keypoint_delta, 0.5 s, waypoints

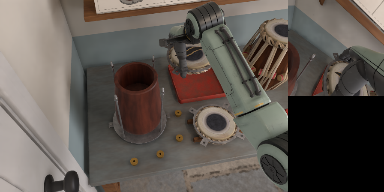R 103 551 586, 3 100 0, -14 0 99, 115, tips 21 -18 144, 26 126 145, 6 136 143, -16 141 136. Base. Camera 795, -2 79 61, 100 3 0

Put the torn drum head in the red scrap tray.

R540610554499501507498499498t497546506i500477504m499482502r501492503 B500500500
